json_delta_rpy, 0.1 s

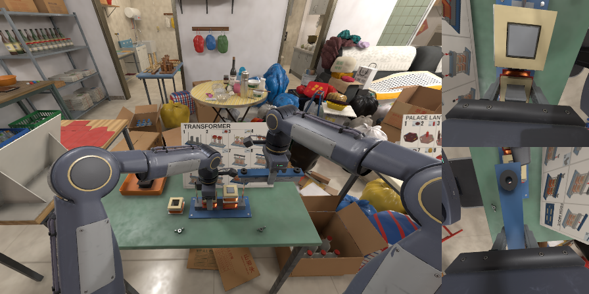R 471 -172 192, 0 0 -100, 100 1 0, 32. L 479 39 52, 0 0 -100, -100 -2 0, 57. Base. Camera 62 -2 627, 80 -1 -60, -1 -100 0

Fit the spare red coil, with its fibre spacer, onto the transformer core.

{"right": {"grip": 0.18}, "left": {"position": {"x": 0.0, "y": 0.0, "z": -1.2}, "grip": 0.69}}
